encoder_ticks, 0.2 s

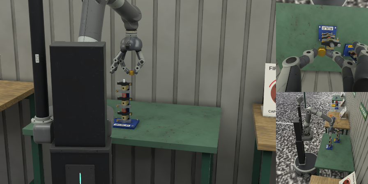R joints 36 6 14 107 -24 78 -121, 483 -177 302, 0 -1 -100, 22 98 0, 20, tips 0 -24 176, 30 95 176, 0 20 178, -30 98 175. Torso joints 714. Base. Camera -1556 -236 757, 96 1 -27, 1 -100 1
2453,2122,2208,3270,1774,2938,677,20,0,-24,176,30,95,176,0,20,178,-30,98,175,714,0,0,2048

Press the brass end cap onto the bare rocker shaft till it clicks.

2428,2112,2223,3295,1784,2919,723,5,0,-12,172,30,95,176,0,3,171,-30,98,176,714,0,0,2048
